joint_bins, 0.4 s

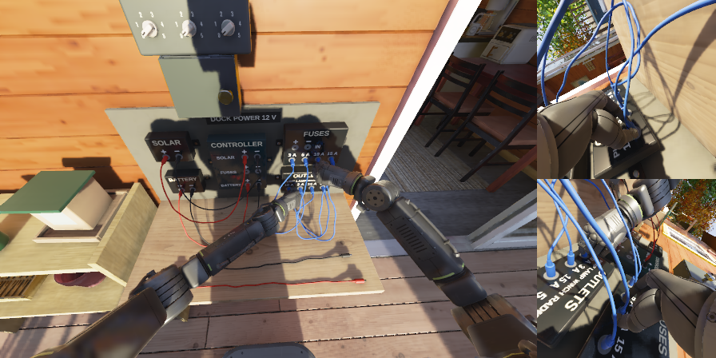R joints 16 42 -19 108 69 -29 -103, 592 -201 227, 97 0 -24, 0 100 0, 12, tips 13 22 104, 12 57 105, 5 37 62, -9 34 56, -18 33 50. L joints 35 4 -60 71 -18 -18 -27, 609 -112 90, 95 0 -31, 0 100 0, 0, tips 15 -30 104, 13 -49 104, 5 -38 53, -9 -36 47, -18 -35 43. Torso joints 686. Base. Camera 131 -6 654, 70 -4 -71, -6 -100 0

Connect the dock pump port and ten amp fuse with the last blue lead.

128 128 128 129 127 128 129 39 128 128 128 128 128 128 128 128 128 128 128 128 128 128 128 126 131 128 133 128 126 128 0 127 133 132 126 123 133 128 128 128 128 128 128 128 128 128 128 128 128 128
